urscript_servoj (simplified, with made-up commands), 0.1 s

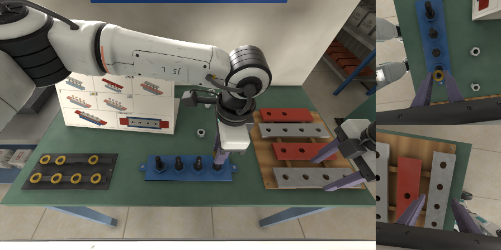R joints 111 90 -123 128 -97 81 -52, 315 -383 857, 0 1 -100, -100 0 0, 68. L joints 96 -2 -97 93 -84 83 4, 354 -86 899, 0 1 -100, 100 0 0, 29. Torso joints 344. Base. Head 0 53. Camera 144 -1 1305, 61 0 -80, 0 -100 0
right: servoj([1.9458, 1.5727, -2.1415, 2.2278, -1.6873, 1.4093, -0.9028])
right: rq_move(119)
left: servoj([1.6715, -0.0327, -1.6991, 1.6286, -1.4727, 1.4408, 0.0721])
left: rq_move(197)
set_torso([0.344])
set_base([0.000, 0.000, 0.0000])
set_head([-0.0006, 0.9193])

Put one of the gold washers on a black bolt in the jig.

right: servoj([1.9452, 1.5684, -2.1408, 2.2297, -1.6922, 1.4126, -0.8976])
left: servoj([1.6579, -0.0529, -1.7083, 1.6069, -1.4877, 1.4266, 0.0702])
left: rq_move(255)
